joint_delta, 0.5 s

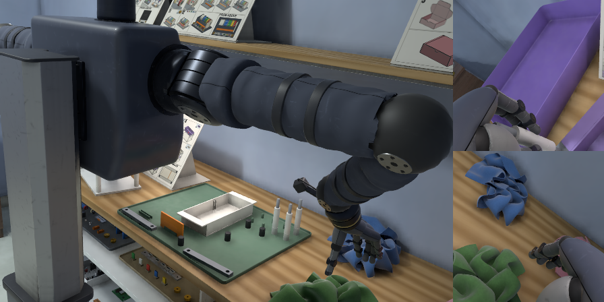R joints 54 95 -99 129 13 -42 87, 359 -403 152, 0 0 -100, 98 -19 0, 96, tips 15 -12 123, 21 106 124, 4 106 125, -13 107 122, -28 104 102. L joints 12 92 -42 75 58 -37 67, 414 747 196, 1 4 -100, -55 -84 -4, 10, tips 14 -35 125, 24 -58 125, 7 -60 125, -10 -43 56, -22 -42 51. Torso joints 830. Base. Camera -450 -694 653, 74 60 -31, 65 -76 8

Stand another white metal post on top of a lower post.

L501480503485496496488490t501487496i499505498m499509496r500500500l500500500 B500500500
